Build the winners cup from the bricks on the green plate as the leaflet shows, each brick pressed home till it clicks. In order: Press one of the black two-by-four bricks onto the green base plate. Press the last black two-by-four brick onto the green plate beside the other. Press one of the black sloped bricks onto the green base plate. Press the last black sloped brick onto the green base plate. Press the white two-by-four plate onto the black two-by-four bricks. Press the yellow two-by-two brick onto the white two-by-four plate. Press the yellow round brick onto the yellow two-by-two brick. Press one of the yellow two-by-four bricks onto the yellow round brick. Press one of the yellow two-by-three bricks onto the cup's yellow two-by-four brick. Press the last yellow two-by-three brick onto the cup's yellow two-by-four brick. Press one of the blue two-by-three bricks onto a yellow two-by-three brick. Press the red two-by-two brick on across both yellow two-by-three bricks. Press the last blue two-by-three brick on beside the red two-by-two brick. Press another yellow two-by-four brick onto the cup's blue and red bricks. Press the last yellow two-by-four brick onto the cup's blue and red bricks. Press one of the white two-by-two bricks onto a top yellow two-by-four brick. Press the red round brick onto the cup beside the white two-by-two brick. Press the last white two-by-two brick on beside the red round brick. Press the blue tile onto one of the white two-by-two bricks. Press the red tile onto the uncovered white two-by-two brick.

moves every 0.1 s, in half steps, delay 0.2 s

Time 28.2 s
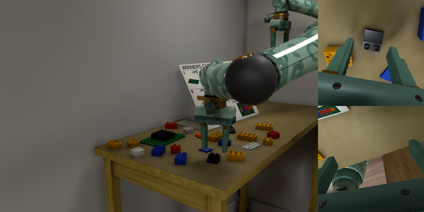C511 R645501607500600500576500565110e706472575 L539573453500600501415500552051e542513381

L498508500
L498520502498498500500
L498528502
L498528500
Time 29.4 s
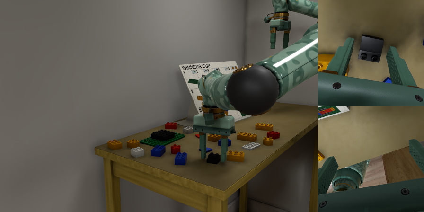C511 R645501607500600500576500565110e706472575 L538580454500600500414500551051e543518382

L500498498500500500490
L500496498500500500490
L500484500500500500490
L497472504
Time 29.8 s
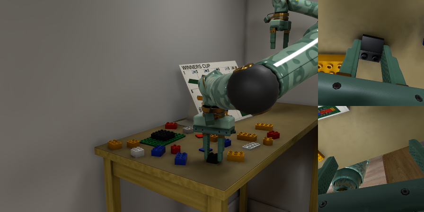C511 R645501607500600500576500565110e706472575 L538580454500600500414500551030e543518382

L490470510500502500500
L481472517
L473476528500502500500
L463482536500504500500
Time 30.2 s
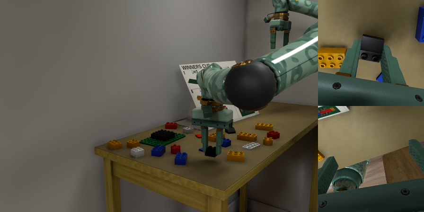C511 R645501607500600500576500565110e706472575 L537575455500600500414500551030e542516383

L456486545500504500500
L448488552500504502500e487540563
L438490562500506502500
L429492571500506502500
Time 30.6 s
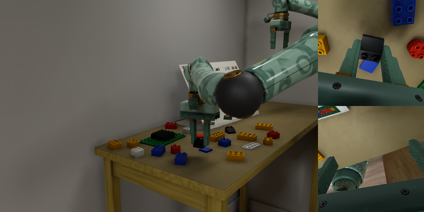C511 R645501607500600500576500565110e706472575 L528571464501600500415501553030e540522391

L424490576502506502500
L424490576502506502500
L424490574501506504500
L429492571501504504500e502502602
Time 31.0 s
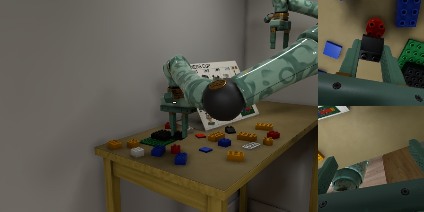C511 R645501607500600500576500565110e706472575 L513569479502600500418502557030e536528410

L438494562502504502500e508496595
L449498550502504502500e508490579
L464508534
L478518521499502504500
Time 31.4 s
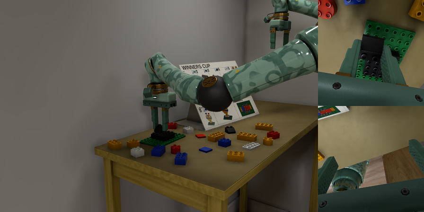C511 R645501607500600500576500565110e706472575 L498568494502600500420502560030e536528432

L488520508
L496516501
L498510498502500500500
hold
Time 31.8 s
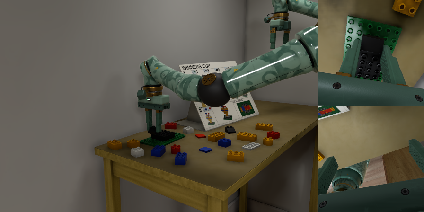C511 R645501607500600500576500565110e706472575 L494571498500600499421501561030e537527441

hold
hold
L502504502
L503508505
L504512503
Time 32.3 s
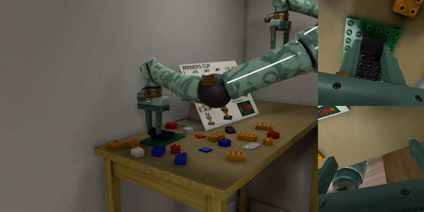C511 R645501607500600500576500565110e706472575 L494572498500600500421500561030e538527441

L502512502
L504512503
L504510503
L504510503
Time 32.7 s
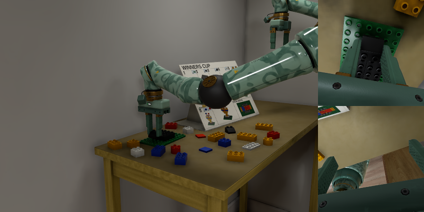C511 R645501607500600500576500565110e706472575 L494575499500600500421500561030e538528442

L502510500502500500500
L500510498
L498506498
L500506500
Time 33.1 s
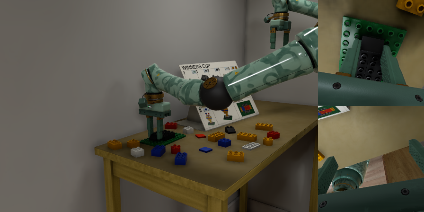C511 R645501607500600500576500565110e706472575 L495578499500600501421500561030e539529442

L500510498498500500500
L500516498
L500520498
L500524498498500500500
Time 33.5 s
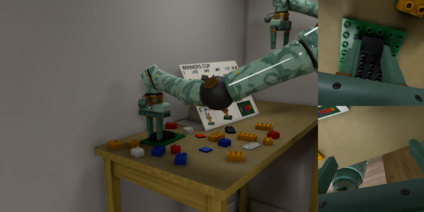C511 R646501607500600500576500565110e706472575 L494578499501600501421500561030e539529442

L501528496
hold
hold
L500512498
L500500500500500502500
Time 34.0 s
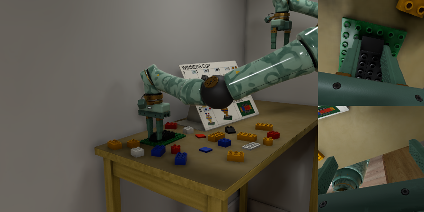C511 R646501607500600500576500565110e706472575 L494578499501600501421501562030e539529443

L502494500
L504494501500498502500
hold
L500500500
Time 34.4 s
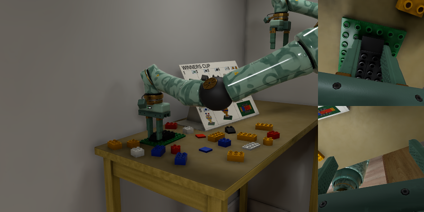C511 R645502607500600500576500565110e706472575 L494578499501600501421500562030e539529442

L500504500
L500506500
L500506498
L500508498
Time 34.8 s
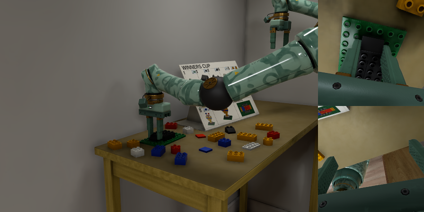C511 R645501607500600500576500565110e706472575 L495578499500600500421500561030e539529442

L501514496
L501518496498500498500
L501522496
L501522496
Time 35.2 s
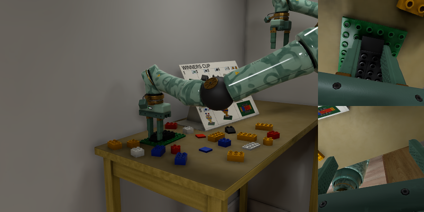C511 R646501607500600500576500565110e706472575 L495578499500600501421499561030e539529442

hold
hold
L500510498
L500502498500500502513
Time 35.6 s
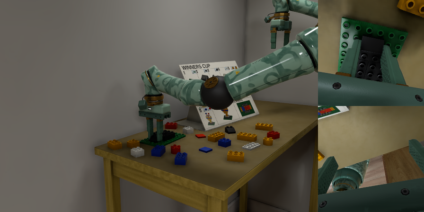C511 R646501607500600500576500565110e706472575 L495579499501600500421500561030e539529443

L500500500
L500496500
hold
L502496498
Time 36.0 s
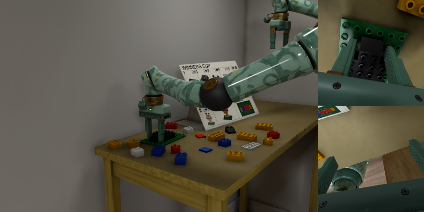C511 R645501607500600500576500565110e706472575 L494579499500600500421500561043e539530443

L500486498
L500474500
L506468501
L510470500
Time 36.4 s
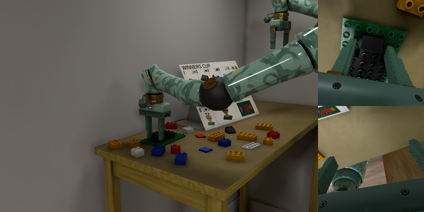C511 R645501607500600500576500565110e706472575 L495577499500600500421500561043e539529442

L518474499
L527478499
L531484499
L533488500
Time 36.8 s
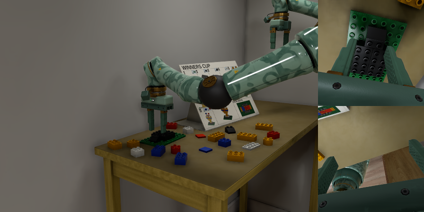C511 R645501607500600500576500565110e706472575 L498571500500600500421500561043e538528441

L533490500
L531492499
L522494500
L516496501
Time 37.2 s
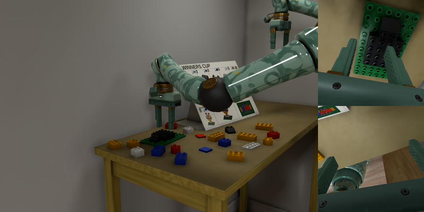C511 R645501607500600500576500565110e706472575 L504568500500600500421499561043e538529438

hold
hold
hold
B501504498
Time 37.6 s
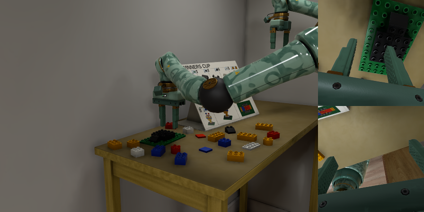C511 R645501607500600500576500565110e706472575 L507568500500600500421500561043e538529436

B503516493
R498498498 B506531487
B509543482
B510549479
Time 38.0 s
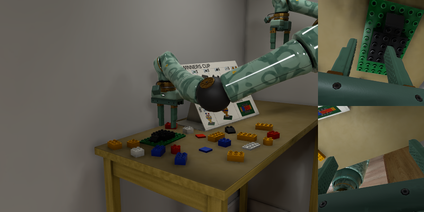C511 R645502606500600500577500564110e704472573 L504567500500600500422500562043e535529436

B509547480
B507537484
B505523490
hold
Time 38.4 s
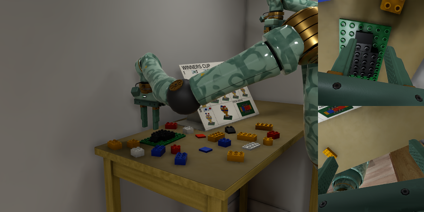C511 R634501596500600500581500559110e694472561 L489568499500600500426500567043e517529434

hold
hold
hold
hold
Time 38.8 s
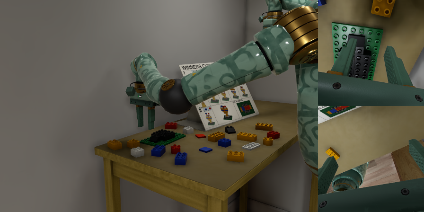C511 R634501595500600500581500558110e691472558 L487568500500600500426500568043e511529434

hold
hold
hold
hold
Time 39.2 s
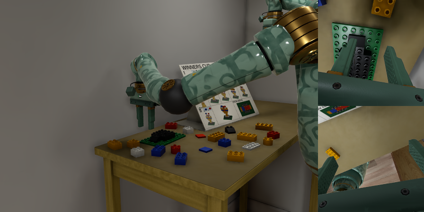C511 R633501595500600500581500558110e691472558 L486568500500600500426500568043e512529434

L517500505500512500500
L535500510500526500500
L546500514500534500500
L550500517500536500508
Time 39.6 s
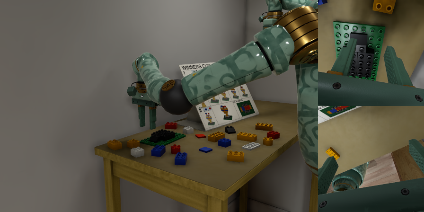C511 R633501595500600500581500558110e691472558 L489568501500600500431500572043e512530434

L552500517500538500500
L552500517500538500500
L554500518500538500500
L552500517500538500500
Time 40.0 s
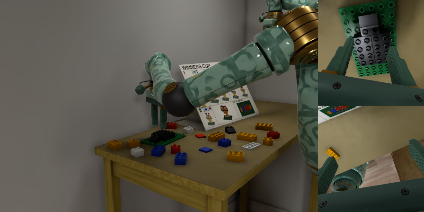C511 R633501595500600500581500558110e691472558 L500568504500600500454500589051e513531435

L550500515500538500500e515512517
L552500517500538498500e509506516
L552498517500538498500e503496515
L552498517500538500500
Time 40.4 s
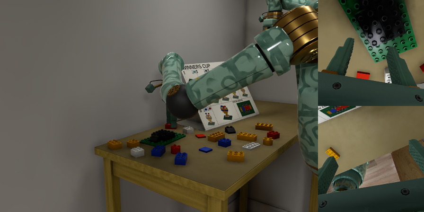C511 R633501595500600500581500558110e691472558 L511568508500600500481500598051e516534439

L552500517500538500500
L552500515500538500500
L552500517500538500500e506496521
L552500517500536500500e506494521
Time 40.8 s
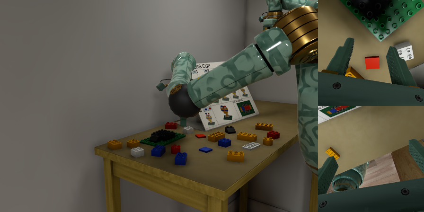C511 R633501595500600500581500558110e691472558 L522568512500600500510500599051e518534443

L552500517500538500500
L552500517500538500500
L552500517500538498500
L552498517500538498500
